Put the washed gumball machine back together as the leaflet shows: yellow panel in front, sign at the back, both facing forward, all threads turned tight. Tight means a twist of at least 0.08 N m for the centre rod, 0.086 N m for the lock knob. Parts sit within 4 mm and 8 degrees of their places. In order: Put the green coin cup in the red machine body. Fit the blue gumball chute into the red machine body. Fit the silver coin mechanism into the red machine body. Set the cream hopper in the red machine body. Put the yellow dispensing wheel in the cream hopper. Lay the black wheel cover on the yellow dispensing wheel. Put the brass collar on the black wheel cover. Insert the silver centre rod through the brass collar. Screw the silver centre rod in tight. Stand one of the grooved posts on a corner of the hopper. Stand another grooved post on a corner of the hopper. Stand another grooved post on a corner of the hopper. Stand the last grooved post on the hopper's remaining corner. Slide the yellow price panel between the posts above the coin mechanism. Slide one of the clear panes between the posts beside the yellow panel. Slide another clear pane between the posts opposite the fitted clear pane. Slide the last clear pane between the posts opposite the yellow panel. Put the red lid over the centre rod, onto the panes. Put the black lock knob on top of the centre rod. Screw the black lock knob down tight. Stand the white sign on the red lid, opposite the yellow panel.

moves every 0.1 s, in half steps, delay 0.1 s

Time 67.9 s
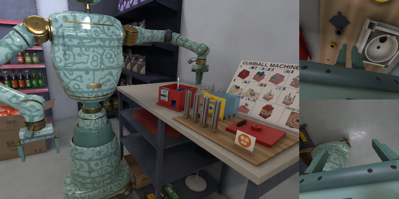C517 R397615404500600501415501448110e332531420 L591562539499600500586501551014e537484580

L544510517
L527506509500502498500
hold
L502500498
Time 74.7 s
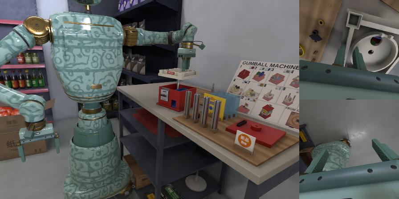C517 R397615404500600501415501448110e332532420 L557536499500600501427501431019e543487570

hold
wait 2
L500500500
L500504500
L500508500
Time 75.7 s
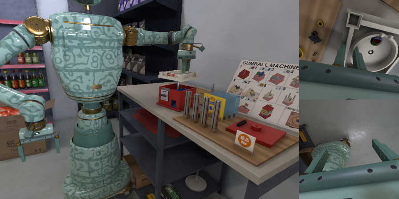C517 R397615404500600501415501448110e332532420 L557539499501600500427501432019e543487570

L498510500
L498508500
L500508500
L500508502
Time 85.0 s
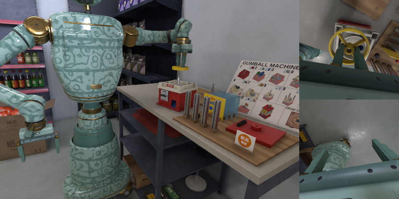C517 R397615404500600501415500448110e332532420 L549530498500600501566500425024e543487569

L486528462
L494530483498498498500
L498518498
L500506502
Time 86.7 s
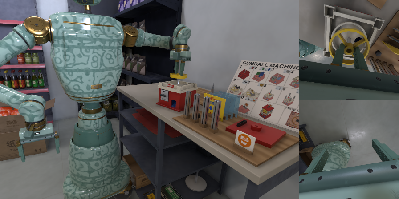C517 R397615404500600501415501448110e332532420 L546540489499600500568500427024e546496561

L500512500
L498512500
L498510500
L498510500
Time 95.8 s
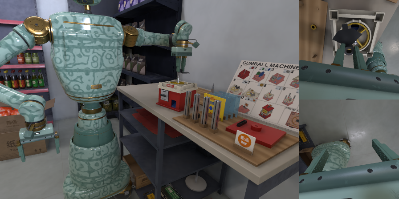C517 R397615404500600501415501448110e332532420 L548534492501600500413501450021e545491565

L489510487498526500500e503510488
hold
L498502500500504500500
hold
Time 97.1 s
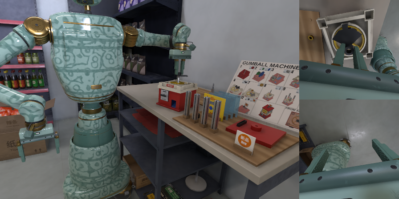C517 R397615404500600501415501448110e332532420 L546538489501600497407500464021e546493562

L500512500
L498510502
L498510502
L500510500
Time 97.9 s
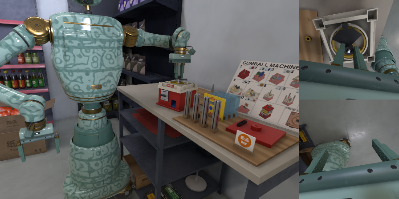C517 R397615404500600501415501448110e332532420 L547544489501600497407500464021e546494562

L498512500
L500512500
L500510500
L500510500
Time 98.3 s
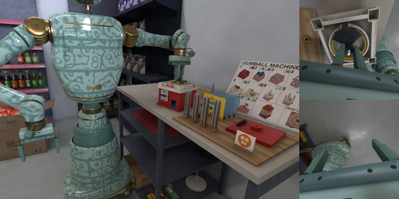C517 R397615404500600501415501448110e332532420 L546546489501600497407500464021e546495563

L498514500
L500498500
hold
hold
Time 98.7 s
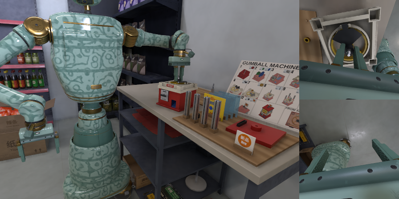C517 R397615404500600501415501448110e332532420 L546547489502600497407501464022e546494563

hold
hold
hold
L498500498
L498504500
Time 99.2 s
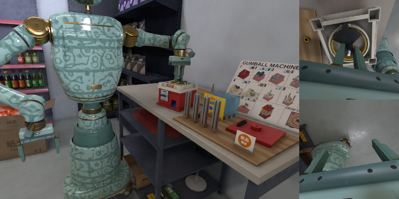C517 R397615404500600501415501448110e332532420 L546546489501600498407500464021e546495563

L498510500500502498500
L498512500
hold
L500496500500500502500
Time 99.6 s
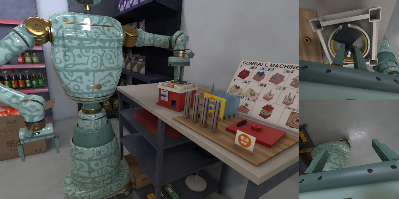C517 R397615404500600501415501448110e332532420 L546548489502600498407502464021e546495563

hold
hold
hold
hold
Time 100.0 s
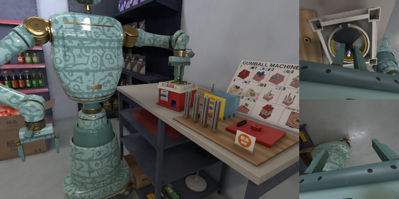C517 R397615404500600501415501448110e332532420 L546547489502600497407501464021e546495563

hold
L498502498
L498506500500500502500
L498508500
hold
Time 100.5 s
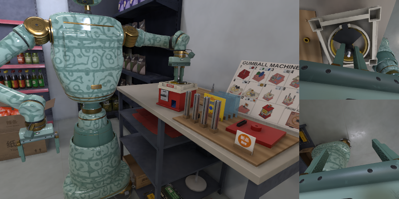C517 R397615404500600501415501448110e332532420 L546548489501600497407500464021e546495563

hold
L498500500500500500515
hold
hold
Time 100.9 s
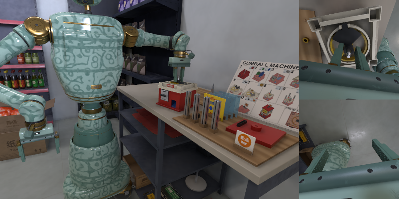C517 R397615404500600501415501448110e332532420 L546548489501600498407500464037e546495563

hold
L500496502
L500480502
L502460504
L509450525500498500500
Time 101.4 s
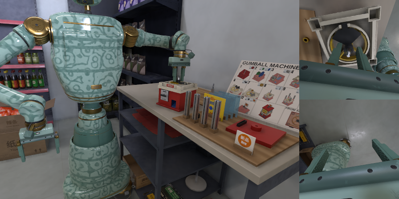C517 R397615404500600501415501448110e332532420 L546547489501600498407500464036e546495563

L520452551500494500500
L533478576500476500500
L544510590502454500500
L558532587502442500500
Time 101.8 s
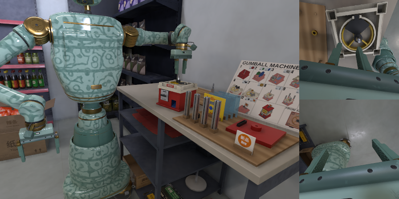C517 R397615404500600501415501448110e332532420 L550538498501600497410500457036e542486572

L570540576502438502500
L581546562502438502500
L589550549502440500500
L585562532500440500500
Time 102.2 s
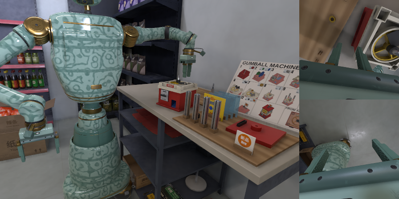C517 R397615404500600501415501448110e332532420 L565547515500600499437500422036e536477580

L576576523500440500500
L555582512502446498500
L532578506502452498500
L514564502500464498500
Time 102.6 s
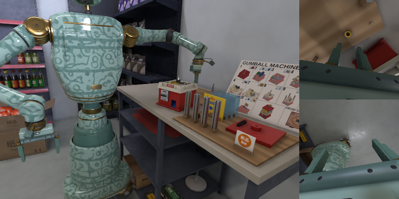C517 R397615404500600501415501448110e332532420 L581562521500600500475500403036e540483575

L504546498500474498500
L500526498500486500500
hold
hold
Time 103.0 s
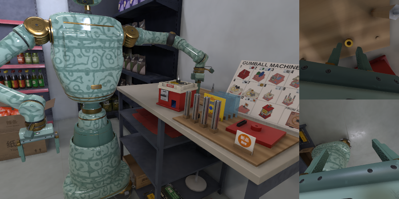C517 R397615404500600501415501448110e332532420 L583572521500600501496501400036e542488572

hold
hold
hold
L500512502498500500506
L500524504
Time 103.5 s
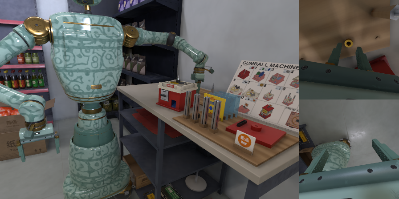C517 R397615404500600501415501448110e332532420 L583572521500600501496501400036e542488572

L500530502
L500530500
L500524500
L500516500
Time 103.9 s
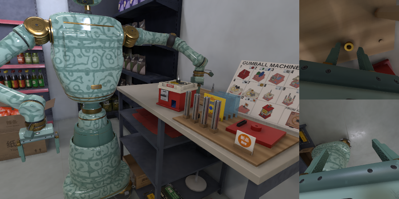C517 R397615404500600501415501448110e332532420 L583578521500600500496500400042e542490571

L500508500
hold
hold
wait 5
L498498502500500500460
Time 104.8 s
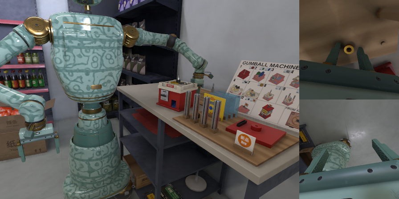C517 R397615404500600501415501448110e332532420 L583581521500600500496500400042e542491571

L498498502500500500460
L500500500500500500460
L500500500
L500488500
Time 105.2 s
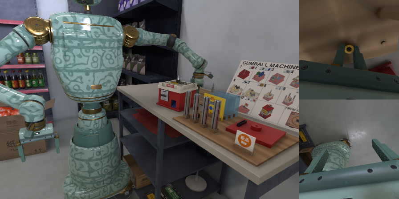C517 R397615404500600501415501448110e332532420 L583580521500600500496500400022e542491571

L500468500
L500442500
L496420500
L489404491
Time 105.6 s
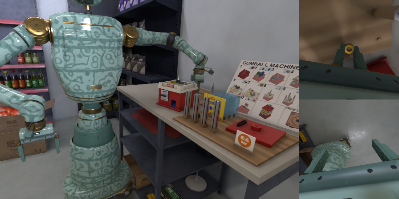C517 R397615404500600501415501448110e332532420 L583572521500600500496500400021e542488572

L476400479
L459406467
L445418453502498500500e497500506
L432432442e505512493
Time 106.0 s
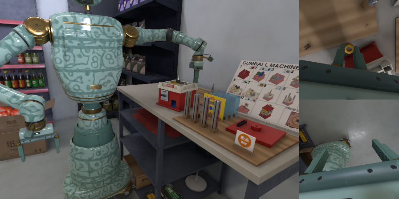C517 R397615404500600501415501448110e332532420 L576552516501600500496500400021e539481576

L425444435
L421452433
L421454433
L423460435
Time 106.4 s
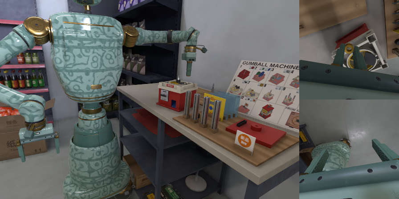C517 R397615404500600501415501448110e332532420 L561540502501600500497500400021e541485573

L430468440
L445484451
L463504470
L480512484
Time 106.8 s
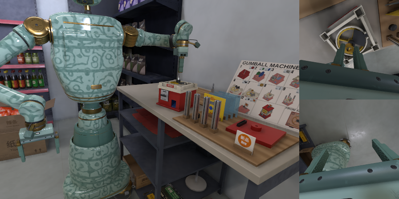C517 R397615404500600501415501448110e332532420 L548535491501600501497501400021e546493563

hold
hold
hold
L498502500
L498506500
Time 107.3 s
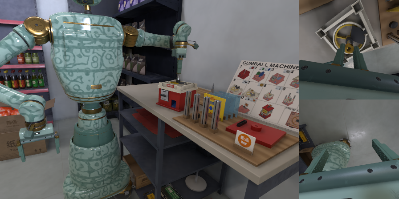C517 R397615404500600501415501448110e332532420 L546536489500600500497500400021e546494560

L498510500498500502500
L498510500
L500510500
L500510498
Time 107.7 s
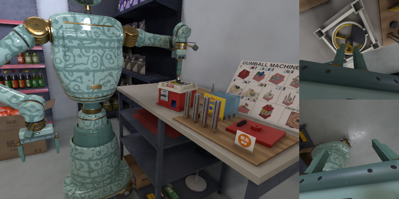C517 R397615404500600501415501448110e332532420 L546538489499600500497500400021e546495561

L498512500
L498510500
L500510500
L500510500
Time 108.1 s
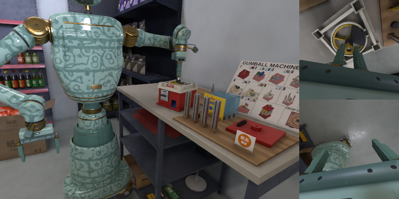C517 R397615404500600501415501448110e332532420 L546541489500600500497500400021e546495561

L500510500
L500500500
hold
hold
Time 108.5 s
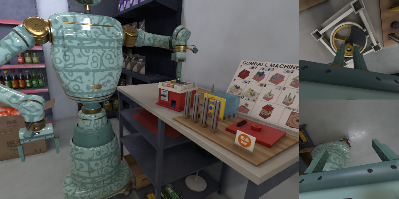C517 R397615404500600501415501448110e332532420 L546541489500600499497499400021e546495561

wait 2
L500500502
L500498502
hold
L500496502
L500496502502500500500
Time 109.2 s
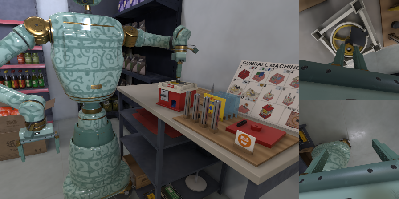C517 R397615404500600501415501448110e332532420 L546541489499600499497499400021e546495561

L500496502
hold
L500500500
L500504500
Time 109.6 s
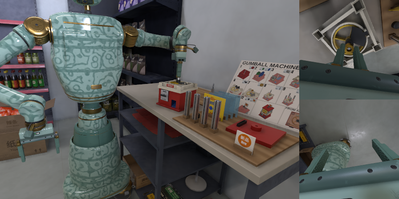C517 R397615404500600501415501448110e332532420 L546541489499600500497500400021e546495561

L500508500
L500510500
L500512502
L498512500
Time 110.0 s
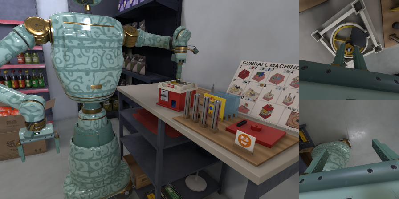C517 R397615404500600501415501448110e332532420 L546543489499600501497501400021e546496561

L498510500
L498510500
hold
hold
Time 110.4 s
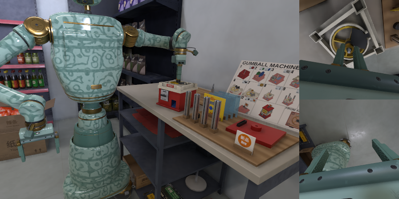C517 R397615404500600501415501448110e332532420 L546544489500600500497500400021e546496561

L498500500
hold
L498500500500500500500
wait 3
L498500500500500500515
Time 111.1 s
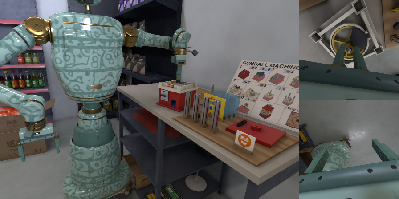C517 R397615404500600501415501448110e332532420 L546544489500600500497500400021e546496561

hold
hold
hold
L500488502500498500500
